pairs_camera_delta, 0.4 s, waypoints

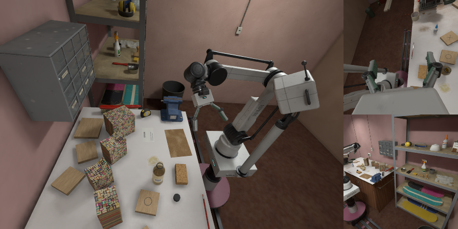R 175 51 711, 31 95 -1, -94 30 -18, 126. Base. Camera 942, 14 -74 -65

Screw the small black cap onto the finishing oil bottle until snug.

base forward=+0 left=+9 turn_left=+0.0
